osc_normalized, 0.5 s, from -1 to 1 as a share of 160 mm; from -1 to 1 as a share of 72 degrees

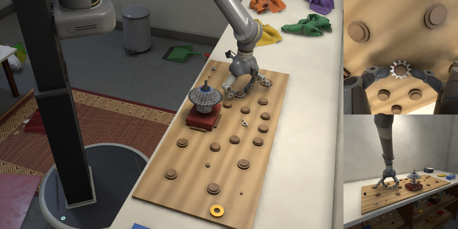R 629 -163 25, 0 0 -100, 97 26 0, 48, tips 0 -37 158, 30 125 157, 0 35 160, -30 124 157. Base. Camera 22 -1267 924, 21 74 -64, 96 -28 -1

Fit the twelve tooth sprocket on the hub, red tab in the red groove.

[-0.002, -0.001, -0.020, 0.000, 0.000, 0.000, 0.48, 0.000, 0.027, -0.001, 0.000, 0.000, 0.000, 0.000, -0.032, 0.001, 0.000, 0.000, 0.000, 0.000, 0.000, 0.000]
